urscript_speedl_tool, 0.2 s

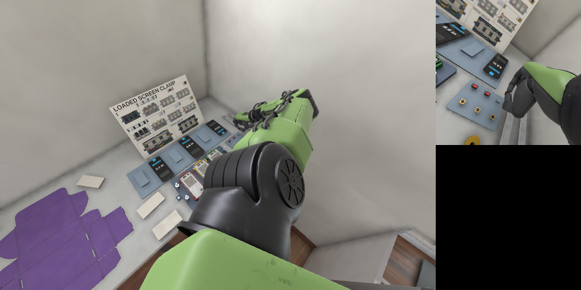R 123 688 644, -3 100 4, -69 -5 73, 0, tips 17 35 106, 19 55 108, 6 44 65, -10 42 58. Base. Head -68 53. Camera 747, 0 79 61, 100 0 0

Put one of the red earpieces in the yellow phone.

speedl(in_tool([0.084, 0.068, 0.001, -0.04, -0.03, -0.08]), a=5)
rq_move(255)
set_thumb([0.000, 0.000, 0.000])
set_index([0.000, 0.000, 0.000])
set_middle([0.000, 0.000, 0.000])
set_ring([0.000, 0.000, 0.000])
set_base([0.000, 0.000, 0.00])
set_head([0.00, 0.00])
